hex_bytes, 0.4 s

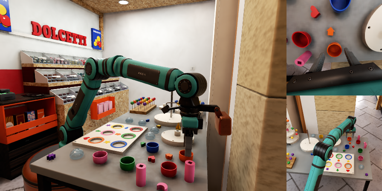R 160 272 557, 0 100 1, 18 0 98, 64. Camera 1101, 0 15 99, 100 -1 0

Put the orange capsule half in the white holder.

80F7FF8D28008008006C0
